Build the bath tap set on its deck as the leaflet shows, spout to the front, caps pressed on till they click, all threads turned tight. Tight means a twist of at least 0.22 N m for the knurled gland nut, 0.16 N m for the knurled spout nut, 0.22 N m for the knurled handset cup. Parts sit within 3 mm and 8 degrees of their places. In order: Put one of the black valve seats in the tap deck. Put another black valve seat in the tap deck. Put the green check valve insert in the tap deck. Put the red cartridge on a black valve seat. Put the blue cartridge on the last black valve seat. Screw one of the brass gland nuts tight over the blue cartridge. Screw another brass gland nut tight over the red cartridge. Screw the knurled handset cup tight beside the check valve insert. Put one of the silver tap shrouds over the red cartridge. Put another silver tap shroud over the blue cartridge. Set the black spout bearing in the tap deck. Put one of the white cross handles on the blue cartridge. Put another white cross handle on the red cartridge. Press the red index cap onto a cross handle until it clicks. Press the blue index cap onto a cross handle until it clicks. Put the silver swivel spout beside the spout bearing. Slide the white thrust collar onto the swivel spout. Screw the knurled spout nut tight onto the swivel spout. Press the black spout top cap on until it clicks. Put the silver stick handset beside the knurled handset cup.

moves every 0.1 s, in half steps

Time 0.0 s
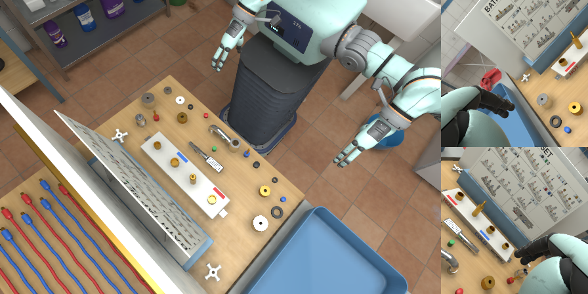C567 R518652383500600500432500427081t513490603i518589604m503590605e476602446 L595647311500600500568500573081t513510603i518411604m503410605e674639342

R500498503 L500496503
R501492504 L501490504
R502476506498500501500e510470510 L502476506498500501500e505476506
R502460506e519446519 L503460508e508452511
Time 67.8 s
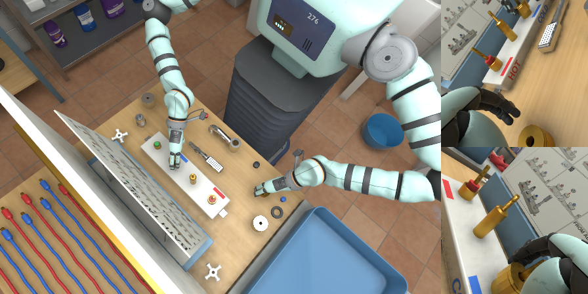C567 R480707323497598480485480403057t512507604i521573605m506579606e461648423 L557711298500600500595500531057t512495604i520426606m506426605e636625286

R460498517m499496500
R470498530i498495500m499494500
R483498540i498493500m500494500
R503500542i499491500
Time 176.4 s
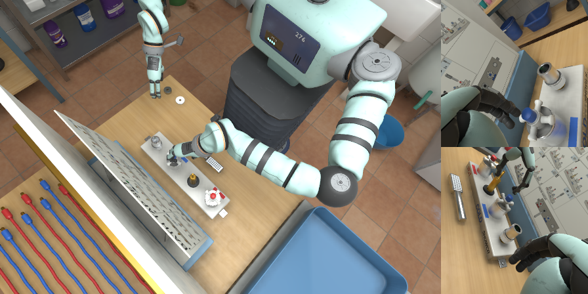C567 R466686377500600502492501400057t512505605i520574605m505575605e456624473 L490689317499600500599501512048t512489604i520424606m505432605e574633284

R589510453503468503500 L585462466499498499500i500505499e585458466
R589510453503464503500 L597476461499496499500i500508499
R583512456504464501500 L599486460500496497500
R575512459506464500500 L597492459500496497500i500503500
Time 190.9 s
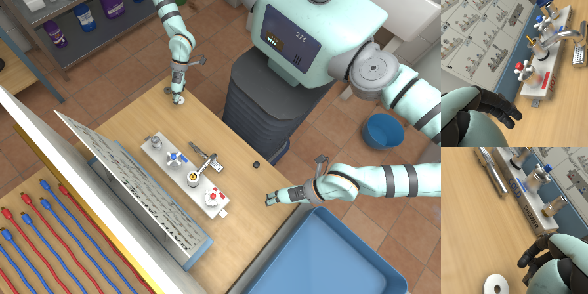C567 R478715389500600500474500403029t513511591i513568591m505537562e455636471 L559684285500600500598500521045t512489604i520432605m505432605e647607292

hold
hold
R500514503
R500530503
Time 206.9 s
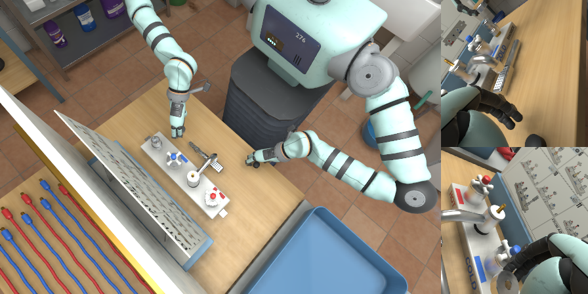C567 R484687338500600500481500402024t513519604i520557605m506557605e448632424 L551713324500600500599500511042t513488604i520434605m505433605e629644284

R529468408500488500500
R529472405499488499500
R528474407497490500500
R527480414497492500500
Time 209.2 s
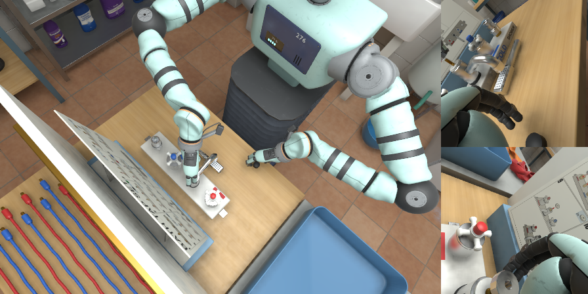C567 R495689304497600504494504400024t513519604i520557605m506557605e462635392 L552712323500600500599500511042t513488604i520434605m505433605e629643284

R500510503 L499498504
R501504504
hold
hold
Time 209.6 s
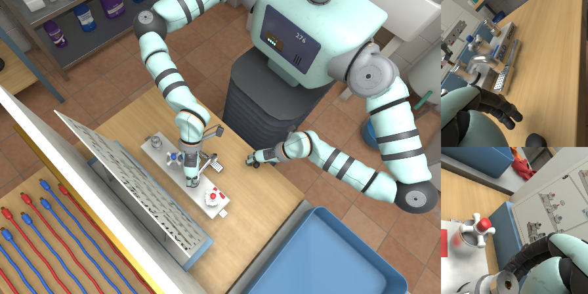C567 R495691304497600504494504400024t513519604i520557605m506557605e462636392 L552712323500600500599500511042t513488604i520434605m505433605e629644284

hold
R499504504
R499510504
R500514503
R500512503
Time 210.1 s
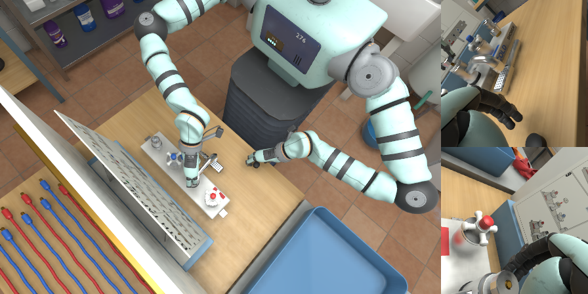C567 R495693304497600504494504400024t513519604i520557605m506557605e462637392 L552713323500600500599500511042t513488604i520434605m505433605e629644284

R500508503
R500504503
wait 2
Rt501510498i500495499m500495499
R500500506t500501500i500500501m500500501
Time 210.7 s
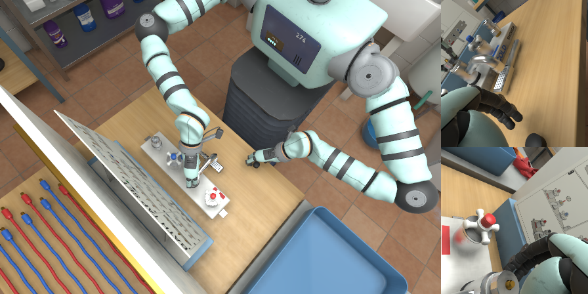C567 R495694304497600504494503400025t513519604i520556605m506556605e463638392 L552713323500600500599500511042t513488604i520434605m505433605e629644284

R499500510499500499500t500499500i500501500m500501500
R501502516497500497500t500498500i499501500m500501500
R502500521496500496500t500497500i499501499m500501499
R497498525496500496500t500496500i499501499m500501499
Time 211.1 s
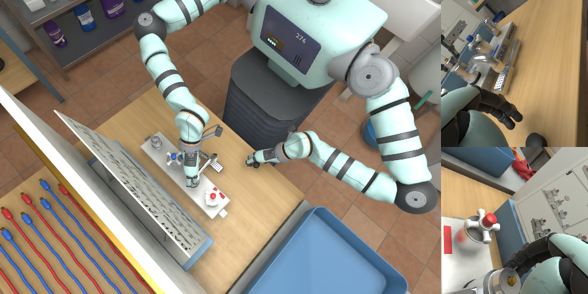C567 R495694306499600501494501400033t513517604i520563606m505563606e461639395 L552713323500600500599500511042t513488604i520434605m505433605e629644284

R485500524t500492500i499505499m500505499
R473500521t500494500i499503499m500504499
R473498527m500503499
R480498534
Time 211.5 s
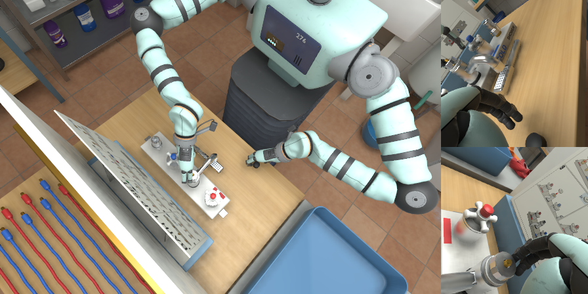C567 R491694310500600500494500400048t513511604i520575605m505569605e458639400 L552712323500600500599500511042t513488604i520434605m505433605e629644284

R497500537i499492500m500499500
R516498535i500490500m500499500
R531498525i501489500
R541498513i503489500
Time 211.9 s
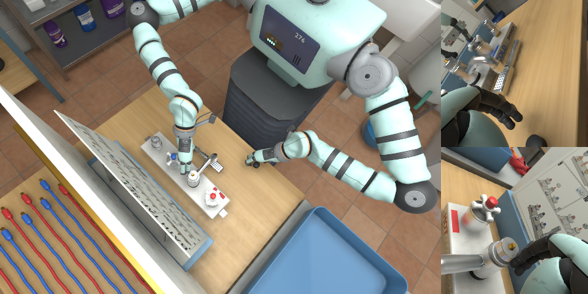C567 R491694316499600500492500400045t513510604i516567605m505568605e456639404 L551712324500600500599500511042t513488604i520434605m505433605e629643284

R547498501i504495500
R544500493i502500500e517500469
R535504481i501503501m501506502e521500465
R521506470i500505501m502511503e522502463
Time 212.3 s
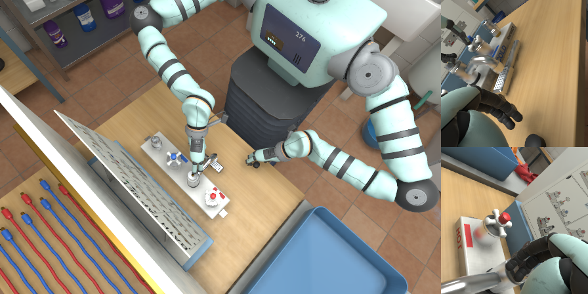C567 R500693315500600500493500400037t513510604i520563605m504557602e459640399 L552712324500600500599500511042t513488604i520434605m505433605e630643284

R501506467m502515504e520500469
R482506470i500503500m502519504
R463506480m501519504
R455504494m499512501
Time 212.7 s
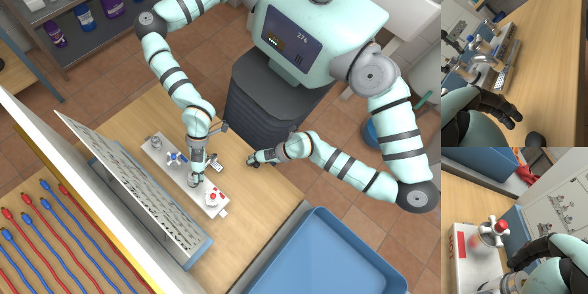C567 R498694308500600501494501400048t513510604i520568605m508574606e461639396 L552713323500600500599500511042t513488604i520434605m505433605e629643284

R460498506m498504500
R466496514m498495499
R473498524i499495500m499491499
R482498533i498492500
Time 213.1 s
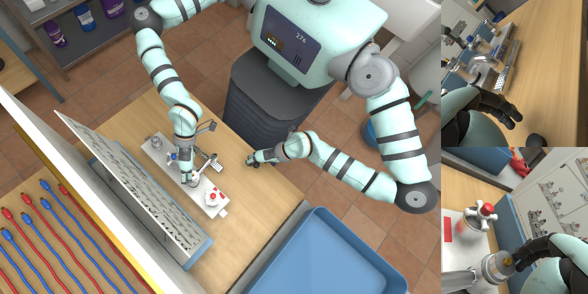C567 R490694310500600500494500400051t513510604i521575605m506573606e458639400 L552713323500600500599500511042t513488604i520434605m505433605e629643284

R499498535i499490500
R516498535i500489500
R531498525i501489500
R542498511
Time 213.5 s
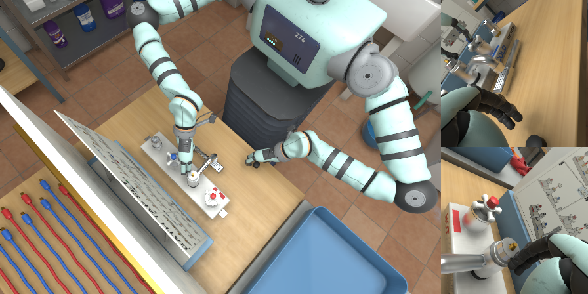C567 R492694316500600500493500400044t513510604i518564605m506569605e456639404 L551712324500600500599500511042t513488604i520434605m505433605e629643284

R544498501i502498500
R542502494i502502500
R537502480i501505500m502506501
R524504470i500506500m502511502
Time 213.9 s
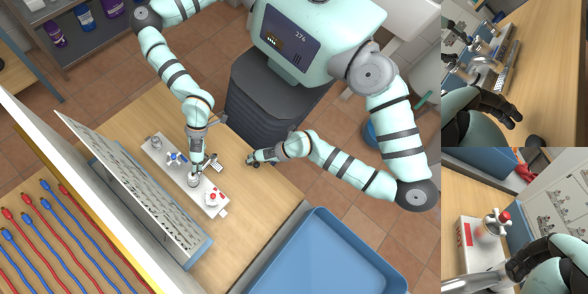C567 R499694315500600500493500400037t513510604i520563605m505557603e459640399 L552712324500600500599500511042t513488604i520434605m505433605e629643284

R504504467m502515503
R483506469m501518504
R463506480500500500500m501519504
R455504494m499513502
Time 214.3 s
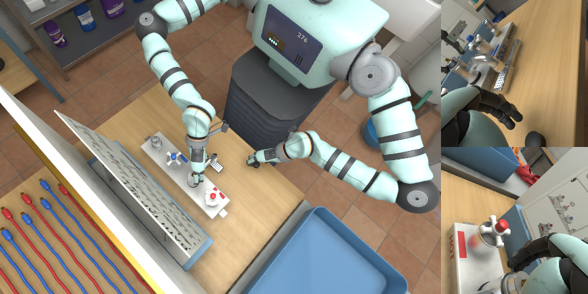C567 R498695308500600500494500400048t513510604i520568605m508574606e461640396 L552713323500600500599500511042t513488604i520434605m505433605e629643284

R460498506m498504500
R465496513m498496499
R475496523i499495500m499492499
R482498533i499492500m499492499
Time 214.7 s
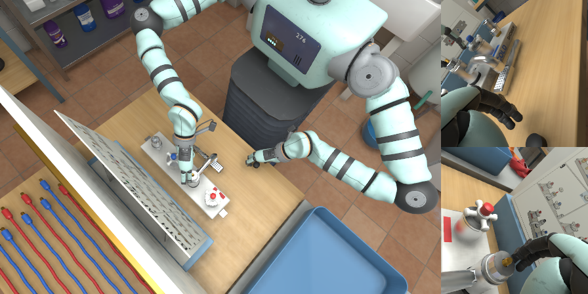C567 R490695310500600500494500400051t513510604i520575605m506573606e458640400 L552713323500600500599500511042t513488604i520434605m505433605e629643284

R497500540i499490500
R516498541i500489500
R531498534i501490500m500499500
R543498522
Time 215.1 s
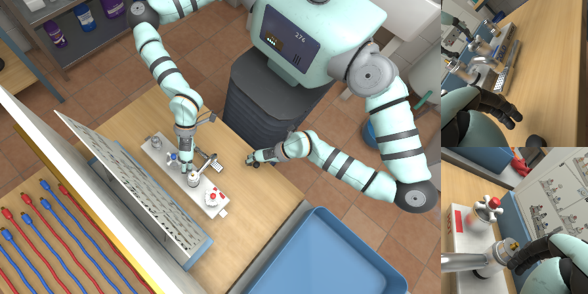C567 R492695317500600500494500400044t513510604i519565605m505569605e456640405 L552712324500600500599500511042t513488604i520434605m505433605e629643284

R545500508i501501500e513500476
R545500494i500504500
R541500476i500505500
R528502457
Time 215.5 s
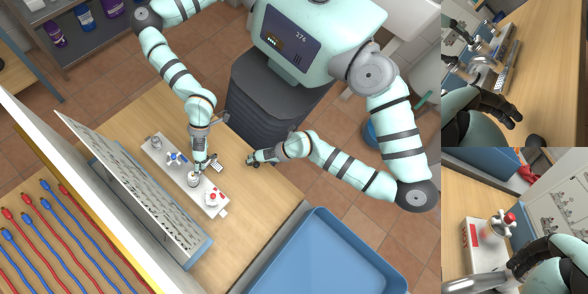C567 R501694316500600500494500400043t513510604i520566605m505565605e459641399 L552712324500600500599500511042t513488604i520434605m505433605e629643284

R503502452m501504501
R479498456500498500500
R467496473499488499500
R467498490499478499500m500499500
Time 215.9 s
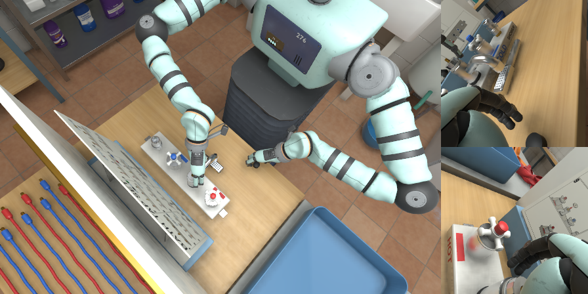C567 R499695306500600501498501400045t513510604i520568605m506569605e462640394 L552713323500600500599500511042t513488604i520434605m505433605e629643284

R476498496497476500500m500499500
R486498494499478501500
R494498497500486500500
R499498501500494500500
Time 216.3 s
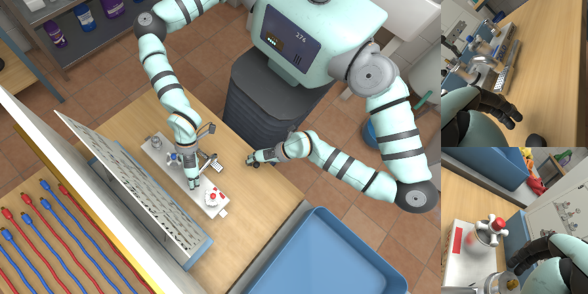C567 R495695304500600500513500401045t513510604i520568605m506568605e461639395 L552712323500600500599500511042t513488604i520434605m505433605e629643284

hold
hold
R501498504500476500500t500503500i500497500m500497500
R501498504500452500500t500505500i500495500m500495500
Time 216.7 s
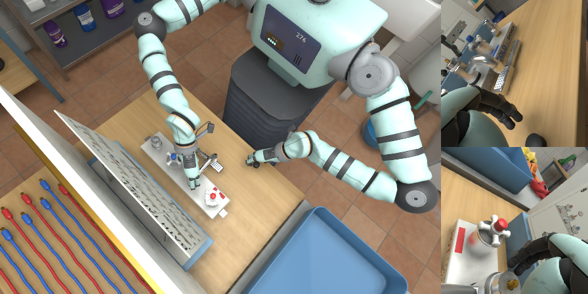C567 R495695305500600501521501402044t513511604i520568605m506568606e461639395 L552712323500600500599500511042t513488604i520434605m505433605e629643284

R499498504499444499500t500505500m500495500
R499498504499444499500t500505500i500495500m500494500
R500498503499454501500t500504500i500495500m500494500
R500498503499468501500t500504500m500494500
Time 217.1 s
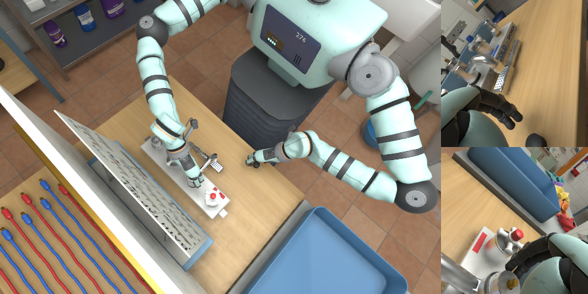C567 R495695305500600500557500418032t513516604i520561605m506561606e463642394 L552712323500600500599500511042t513488604i520434605m505433605e629643284

R501498504500484500500t500504500i500496500m500494500
R500498506500502500500t500504500i500496500m500499499
R500498503500532500500t500499500i500496500m500500499
R500498503500560500500t500501500i501500500m500497499
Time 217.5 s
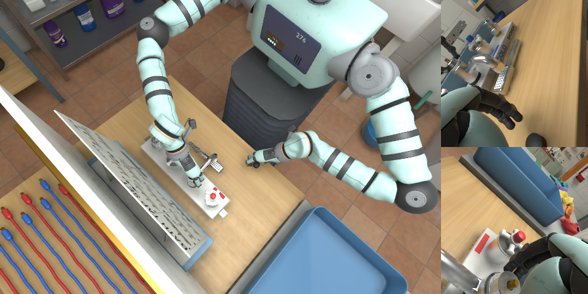C567 R495695305500600500554500416028t513518605i520558605m506559605e462641394 L552713323500600500599500511042t513488604i520434605m505433605e629643284

R500498503500572500500t501513497i499495499m499491498
R500498503500574500500t502525492i498489496m499486495
R499498501500574500500t503531488i498485495m499482493
R499498501500574500500m499482492
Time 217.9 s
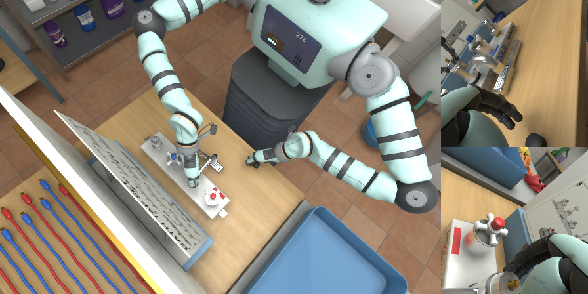C567 R495695305500600501502501400024t513521604i520556605m505558606e461637394 L552713323500600500599500511042t513488604i520434605m505433605e629643284

R499498501500576500500t503527490i499487496m499483493
R499498501500576500500t502521494i498491498m499485495
R499498501500574500500
R499498501500574500500t501521493
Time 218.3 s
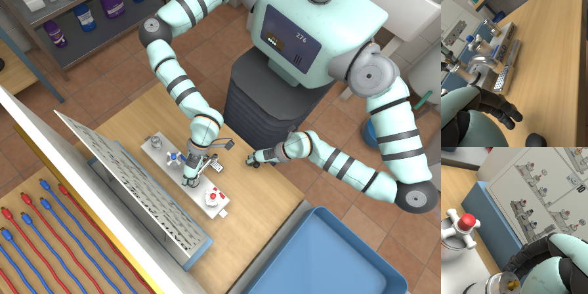C567 R495695304500600500448500415024t513520604i520556605m505558606e467638387 L552712323500600500599500511042t513488604i520434605m505433605e629643284

R499498501500576500500t501522493i499491497m500486495
R499498501500576500500t501524492i499490497m500486494
R499498504500574500500
R499498504500568500500t503527490i499490496m499484493
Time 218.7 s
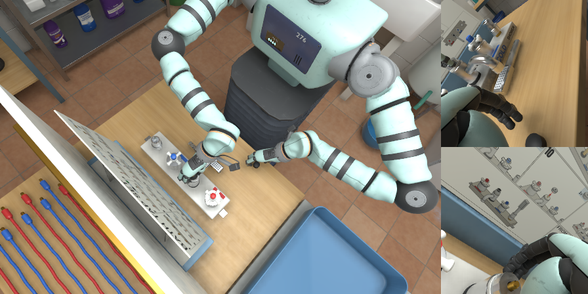C567 R495695304500600500410500456024t512520604i520555605m506558606e476638378 L552713323500600500599500511042t513488604i520434605m505433605e629643284

R500498503500542500500t503530488i498488496m498482492
R500498503499516501500t503523492i499492497m498486494
Rt505525491i498491497m498484493
R500498506500500500500t506528490i498490497m499483493
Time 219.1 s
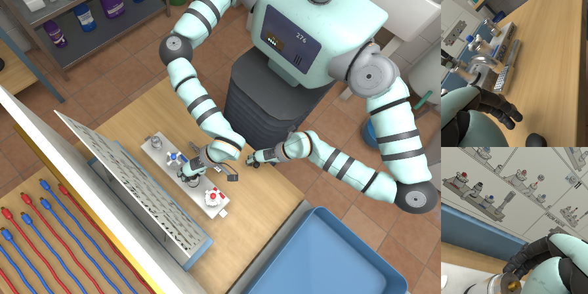C567 R495695304500600500403500474023t511520604i520555604m505558606e481638375 L552713323500600500599500511042t513488604i520434605m505433605e629643284

Rt506531488i498488496m499482492
Rt504524492i499491497m500486494
R499498504500498500500t501508498i500497499m500495498
Rt500499500i500501500m501500500
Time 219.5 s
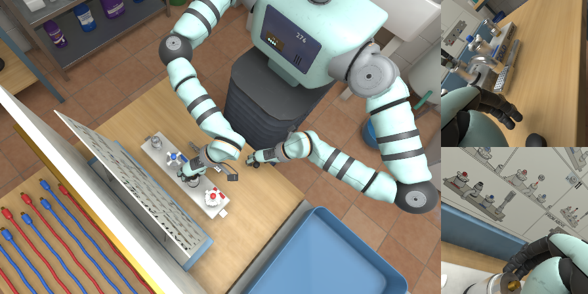C567 R495695304500600500404500473024t511520604i520555605m505558606e480638375 L552713323500600500599500511042t513488604i520434605m505433605e629643284

R499498504500498500500t500499500m500501500
R501498504500490500500t500498500i500502500m500502500
R501498504499456499500t500498500i500502500m500503500
R501498504499420499500t500495500i500506500m500506500e451500538
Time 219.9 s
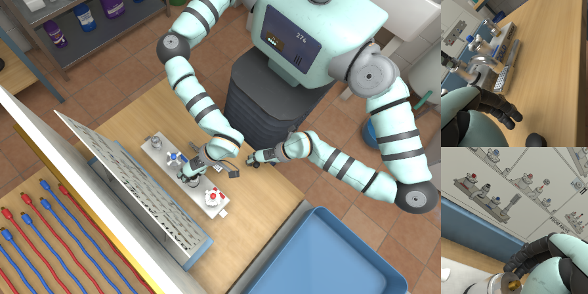C567 R495695304500600500409500459029t511517604i520558605m505561606e477639378 L552713323500600500599500511042t513488604i520434605m505433605e629643284

R500496506500404500500i500507500
R500496506500400500500t501498500i500505500m500503499
R501496504499400499500m500500499
R501498504499400499500
